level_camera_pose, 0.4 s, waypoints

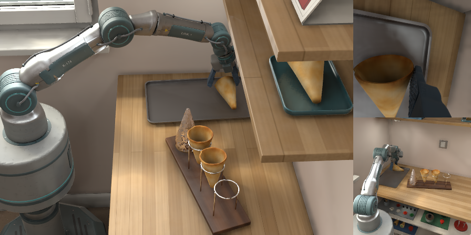R 230 1230 1614, 32 93 15, 95 -31 -11, 90. Base. Camera 1291, 0 66 75, 100 0 0
R558808653532593515595469489090 B500500500

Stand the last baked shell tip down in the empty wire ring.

R557807654531594516595470490090
